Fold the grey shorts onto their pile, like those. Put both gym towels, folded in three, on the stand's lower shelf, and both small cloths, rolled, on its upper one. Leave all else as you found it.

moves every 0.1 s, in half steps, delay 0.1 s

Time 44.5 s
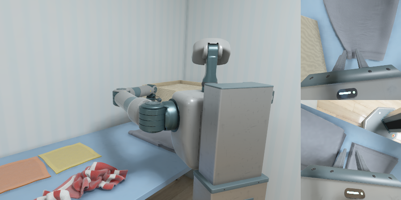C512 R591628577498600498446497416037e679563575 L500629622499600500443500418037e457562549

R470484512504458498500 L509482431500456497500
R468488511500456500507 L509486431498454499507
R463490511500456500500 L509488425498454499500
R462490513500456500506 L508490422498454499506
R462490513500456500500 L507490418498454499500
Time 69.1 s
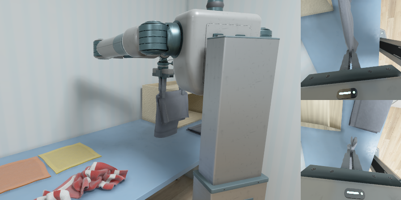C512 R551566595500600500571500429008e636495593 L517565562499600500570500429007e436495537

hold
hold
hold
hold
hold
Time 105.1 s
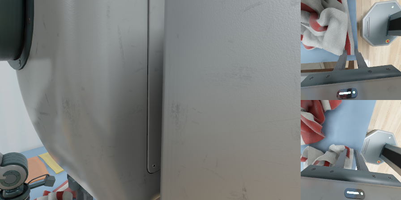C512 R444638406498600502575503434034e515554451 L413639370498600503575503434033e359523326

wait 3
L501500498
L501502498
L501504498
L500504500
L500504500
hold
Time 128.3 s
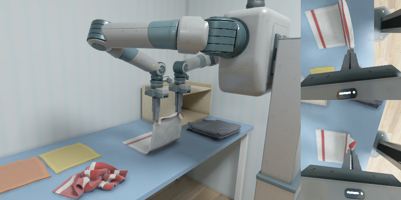C512 R542587553499600501571501429005e602506610 L507587518499600501570501429002e453484464

Le500508500
R502500497
hold
hold
hold
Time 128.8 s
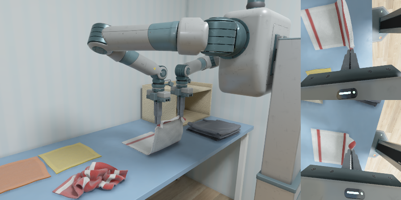C512 R544591550500600500571500429005e603509609 L509590516500600500570500429002e453486465

hold
R500498500 L500500500
hold
hold
hold
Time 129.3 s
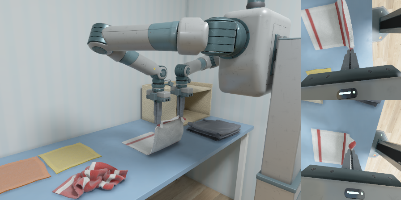C512 R543590551500600500571500429005e603509609 L509591516500600500570500429002e453486465

hold
hold
hold
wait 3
R507520491498500499500e495506496 L509520492498500499500
R515542484495500496500e501526493 L515540484497500498500
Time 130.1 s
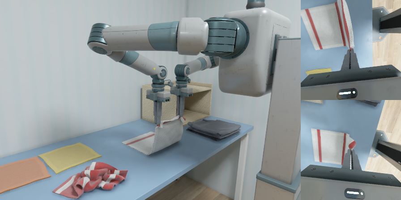C512 R543590551500600500571500429005e603509609 L509591516500600500570500429002e453486465

R521560481495500493500e500538490 L520560478497500495500
R521566481494500495500e504546488 L519564479495500493500
R514566486492500494500e502540488 L514568486493500492500
R509568492491500493500 L508568493492500491500
R499568502489500488500 L499566502489500488500
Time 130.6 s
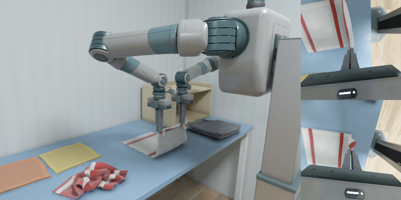C512 R546602548503600497571495429005e603515608 L512602513503600497570495429002e453495466

R491566508487500487500 L492566507487500487500
R486564514487500487500 L486562514487500487500
R482560519487500487500 L483562518486500486500e515540520
R478556521486500486500 L478556521486500486500
R476552524482500483500 L474552526484500485500
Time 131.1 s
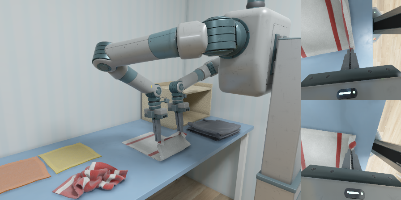C512 R544616550512599488570483430005e602522605 L510616515512598488569483430002e456504468

R472548529482500483500 L472548529482500483500
R469546532482500483500 L469546532482500481500
R467542532482500483500 L468542533482500481500
R467540532482500481500 L467540532482498481500
R465538534481500479500 L465538534481500482500
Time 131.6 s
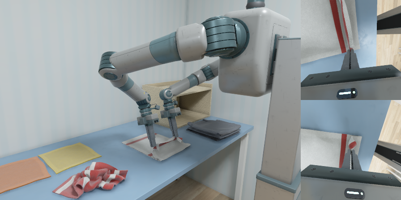C512 R538626556524594476567466434005e595529599 L504626521525594475566465433002e460514473

R464534535481500479500 L465536534481500482500
R468530533481500482500 L468530533481500482500
R469526532481500482500 L469526532481500482500
R477518525486500486500 L477518525484500485500
R487510513492500491500
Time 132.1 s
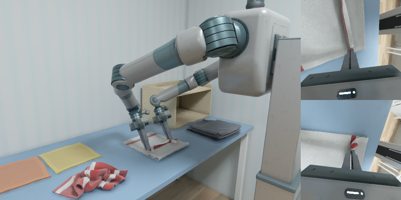C512 R531634563537585462560447440005e582536587 L496634529537585463560447440002e472527484

hold
L501498498500500500500
hold
hold
R499500502502500501510 L497500500502500501510
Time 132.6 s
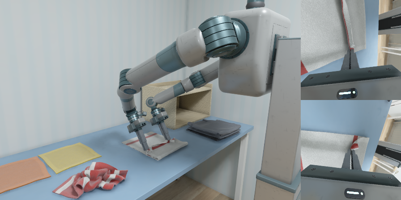C512 R529635565540582459558443442005e576538581 L495635530540582459558443442002e477531488

R498500503505500504515 L495500503505500504518
R495502506506500505500 L493500505506500505500
R494500508508500506503 L492500507507500508503
R488500511511500512500 L488500511510500510500
R485500516515500517500e513482523 L483500518516500515500
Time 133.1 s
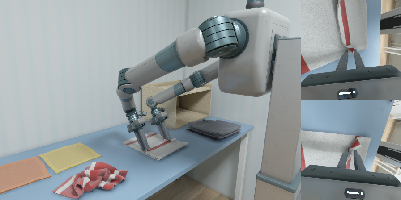C512 R528636566539584462559446441023e577538582 L494636531539584462559446440023e476530487

R481500521518500519500 L481498521519500518500
R478498524521500522500 L478498521521500522500
R477496523521500522500 L477498523521500522500
R476494524521500522505 L474494526524500522505
R476488524519500521500 L477488525521500519500
